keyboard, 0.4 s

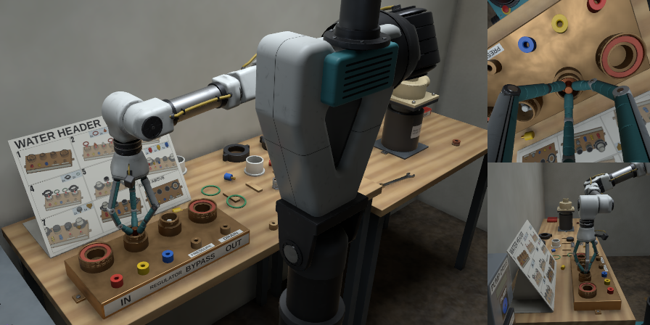R -247 691 969, -2 100 -1, -95 -1 31, 11, tips 0 -12 199, 10 6 199, -10 6 199. Base. Camera 787, 1 47 88, 100 -1 0

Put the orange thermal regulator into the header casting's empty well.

> d1 r14 z5 thumb 0 -3 0 index 3 2 0 middle -3 2 0
